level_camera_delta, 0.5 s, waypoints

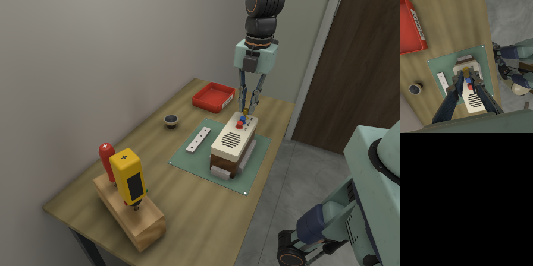R 149 392 603, 1 100 -1, 89 -1 -46, 17. Camera 525, 1 64 77, 100 -2 0

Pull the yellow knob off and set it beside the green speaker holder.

R519493511500500500483
